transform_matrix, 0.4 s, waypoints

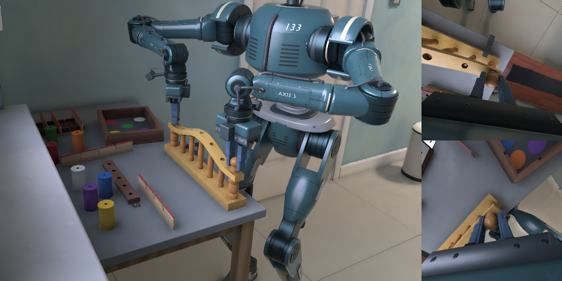R 331 -207 118, 0 1 -100, -81 -58 0, 26. L 460 124 124, -2 1 -100, 18 98 0, 26. Base. Camera 1214 629 586, -72 -56 -41, -63 77 5
right matrix: 0.584 -0.812 -0.002 0.331 -0.812 -0.584 0.005 -0.207 -0.006 -0.001 -1.000 0.118; gripper: 0.026
left matrix: -0.983 0.183 -0.019 0.460 0.183 0.983 0.007 0.124 0.020 0.003 -1.000 0.124; gripper: 0.026
base: 0.000 0.000 0.000

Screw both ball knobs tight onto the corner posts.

right matrix: -0.259 -0.966 0.001 0.331 -0.966 0.259 0.002 -0.210 -0.002 0.000 -1.000 0.118; gripper: 0.023
left matrix: -0.478 0.879 -0.013 0.458 0.879 0.477 -0.006 0.124 0.001 -0.014 -1.000 0.124; gripper: 0.024
